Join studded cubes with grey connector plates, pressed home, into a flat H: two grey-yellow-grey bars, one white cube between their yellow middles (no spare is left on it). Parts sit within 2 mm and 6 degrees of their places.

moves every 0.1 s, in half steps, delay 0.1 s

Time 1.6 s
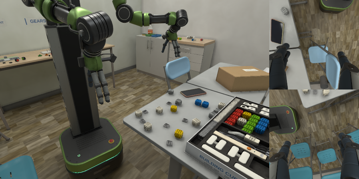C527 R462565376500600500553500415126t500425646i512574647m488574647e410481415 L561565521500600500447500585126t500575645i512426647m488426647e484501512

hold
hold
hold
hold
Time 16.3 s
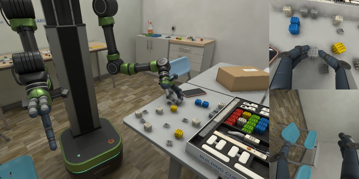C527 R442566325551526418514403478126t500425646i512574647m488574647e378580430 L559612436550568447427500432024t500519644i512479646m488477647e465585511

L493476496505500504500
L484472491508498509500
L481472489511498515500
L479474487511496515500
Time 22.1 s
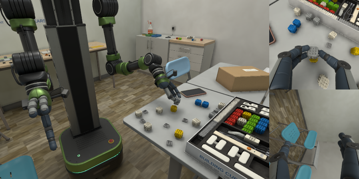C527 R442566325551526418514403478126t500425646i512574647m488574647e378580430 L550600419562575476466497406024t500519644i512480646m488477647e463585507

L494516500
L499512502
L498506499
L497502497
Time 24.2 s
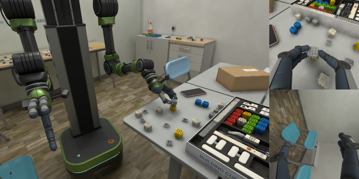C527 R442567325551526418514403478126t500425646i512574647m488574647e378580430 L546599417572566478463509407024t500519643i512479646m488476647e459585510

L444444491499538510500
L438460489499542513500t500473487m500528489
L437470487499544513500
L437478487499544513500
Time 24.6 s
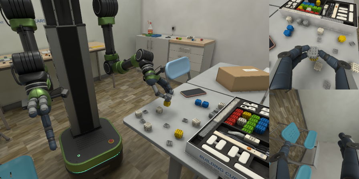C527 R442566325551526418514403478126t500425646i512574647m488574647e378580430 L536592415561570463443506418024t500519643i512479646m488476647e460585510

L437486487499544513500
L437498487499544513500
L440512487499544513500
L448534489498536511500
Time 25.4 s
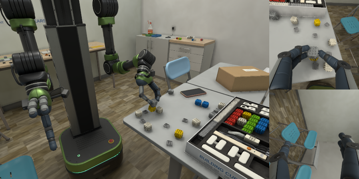C527 R442566325551526418514403478126t500425646i512574647m488574647e378580430 L520597411535575444417498444024t500519643i512479646m488476647e459585510

hold
hold
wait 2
L484500515498498499500
L469502526
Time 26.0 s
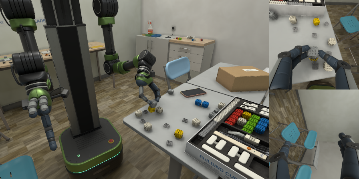C527 R442566325551526418514403478126t500425646i512574647m488574647e378580430 L520598411535575444417497445024t500519643i512479646m488476647e459585511

L457502534500498497500
L457504534500498497500
L469510523
L484516512
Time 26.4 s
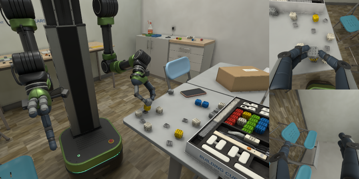C527 R442566325551526418514403478126t500425646i512574647m488574647e378580430 L513598416537575444417499444024t500519643i512479646m488476647e453585518

L496516505
L500512503
L502506504
L505500504
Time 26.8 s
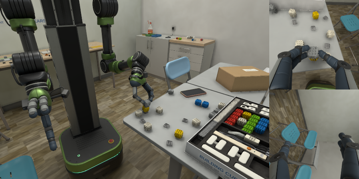C527 R442566325551526418514403478126t500425646i512574647m488574647e378580430 L513601416537575444417499444024t500519643i512479646m488476647e452585519

L504498501
L504498498498500499500
L498500499498500493500
L492502501495500485500
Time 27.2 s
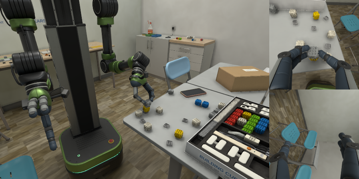C527 R442566325551526418514403478126t500425646i512574647m488574647e378580430 L514601416537574444417499444024t500519643i512479646m488476647e452585518

L486504504494500476500
L482508505494500471500
L486516504494500476500
L492522503
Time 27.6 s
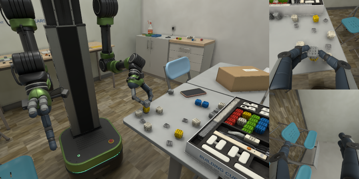C527 R442566325551526418514403478126t500425646i512574647m488574647e378580430 L512601416548566442418509443024t500519643i512480646m488476647e447584524

L499524502
hold
hold
L502516501503500503500t500473486m500527489
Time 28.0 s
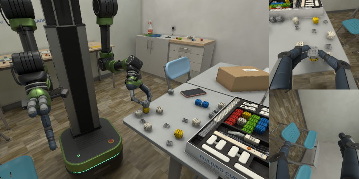C527 R442566325551526418513403478126t500425646i512574647m488574647e378580430 L511602417549564441418511443024t500519643i512479646m488476647e446584526

hold
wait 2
L502500501
L504482501
L520460499500500503500
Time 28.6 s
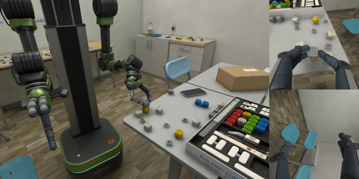C527 R442566325551526418514403478126t500425646i512574647m488574647e378580430 L511602417549565442418511443024t500519643i512480646m488476647e447584525

L544440496497498500500
L575434493494496500500
L600442489494494500500
L619452485493492499500
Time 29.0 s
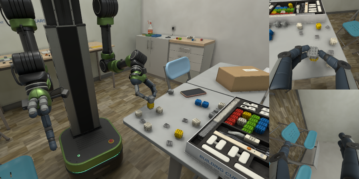C527 R442566325551526418514403478126t500425646i512574647m488574647e378580430 L522592415550564441419509442024t500519643i512480646m488476647e452585517

L628462484493492499500
L631468484493492499500
L632472485492492501500
L632476485492492501500
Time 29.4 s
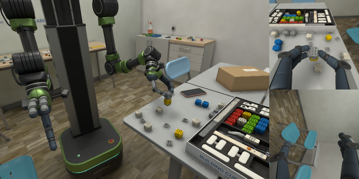C527 R442566325551526418514403478126t500425646i512574647m488574647e378580430 L543587413552561440422507438024t500519643i512480646m488476647e465584507

L632480485492490501500
L632482485493492499500
L634484484493490499500
L634486484491492498500
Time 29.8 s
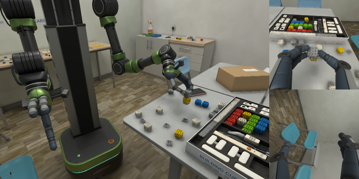C527 R442566325551526418514403478126t500425646i512574647m488574647e378580430 L566584410555559440425504434024t500519643i512480646m488476647e480581499

L632488482491492498500
L631490484493492499500
L628494484493492499500
L614500488493492499500
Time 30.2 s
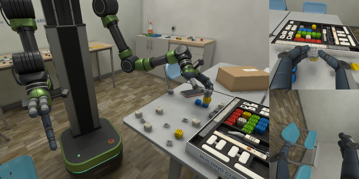C527 R442566325551526418514403478126t500425646i512574647m488574647e378580430 L588582408558556440428501431024t500519643i512480646m488476647e495574493

L591504490493494499500
L556504496
L525500498
L506498500500498500500
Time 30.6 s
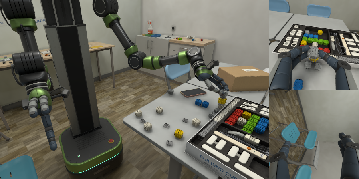C527 R442566325551526418514403478126t500425646i512574647m488574647e378580430 L601583406559554440429499429024t500519643i512480646m488476647e504568490

L499498502
hold
hold
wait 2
L498514517
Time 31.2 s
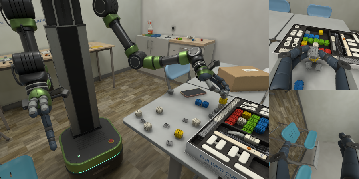C527 R442566325551526418514403478126t500425646i512574647m488574647e378580430 L601584406559554441430499429024t500519643i512480646m488476647e504568490

L499530531
L500542543
L501542541
L499534528
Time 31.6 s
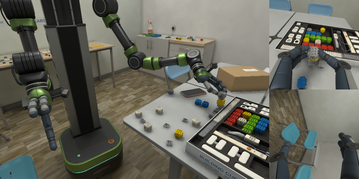C527 R442566325551526418514403478126t500425646i512574647m488574647e378580430 L601589412559554441430499429024t500519643i512480646m488476647e502570493

L498528517
L498518506
L497510500
L496504499
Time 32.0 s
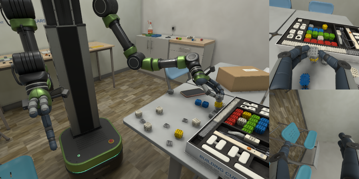C527 R442566325551526418514403478126t500425646i512574647m488574647e378580430 L601594414559554441430499429024t500519643i512480646m488476647e501571494

L493500496
L495498496
L498498493
L501498490508502499500
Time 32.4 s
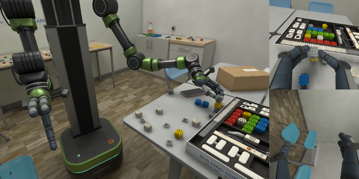C527 R442566325551526418514403478126t500425646i512574647m488574647e378580430 L601594413559554441430499429024t500519643i512480646m488476647e501571494

L499498486517502499500
L497498482525500498500
L497502482528500498500
L498510485523500498500
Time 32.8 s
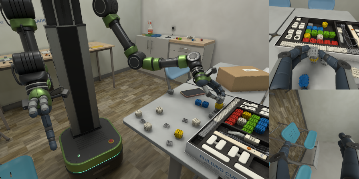C527 R442566325551526418514403478126t500425646i512574647m488574647e378580430 L601594411560560447430508429024t500519643i512480646m488476647e503569491

L499520492
L498522499
hold
hold
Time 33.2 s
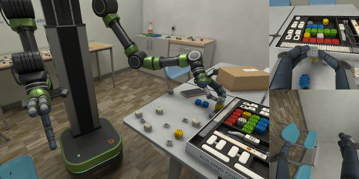C527 R442566326551526418513403478126t500425646i512574647m488574647e378580430 L601595410560562450430512430024t500518643i512479646m488476647e504568489

hold
L500522500
L500528500
hold
hold
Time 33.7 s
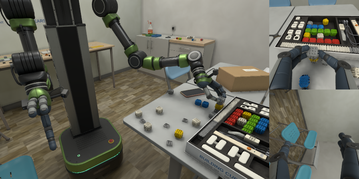C527 R442566326551526418513403478126t500425646i512574647m488574647e378580430 L601595409561562450430512430024t500518643i512479646m488476647e504568489

L499528502
hold
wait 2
L499506502
L495482503503500505500
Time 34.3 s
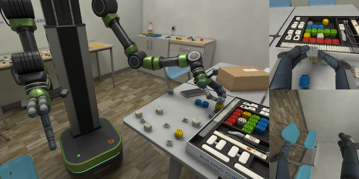C527 R442566325551526418513403478126t500425646i512574647m488574647e378580430 L601595409561562450430513430024t500518642i512479646m488475647e504568489

L487456502505496512500
L476434503507494517500
L460428503510490525500
L448444505516486533500
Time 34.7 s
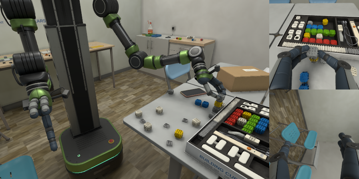C527 R443566325551526418514403478126t500425646i512574647m488574647e378580430 L598587410556569454431509428023t500518643i512479646m488476647e505567488

L442466505521484537500
L441480504522482538500
L442490503521482540500
L442494503521482540500
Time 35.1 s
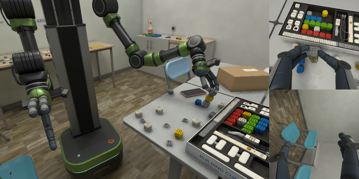C527 R442566325551526418514403478126t500425646i512574647m488574647e378580430 L588583410543584468437503423023t500518643i512479646m488476647e506565484

L441498504521484540500
L441502504521484540500
L441504504521484540500
L442508503521484540500
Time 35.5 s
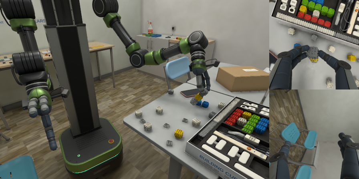C527 R442566325551526418514403478126t500425646i512574647m488574647e378580430 L578584411525595482444499417023t500518643i512479646m488476647e507562480

L444508504521482540500
L444512504520482541500
L441514504520482541500
L442514503521484540500
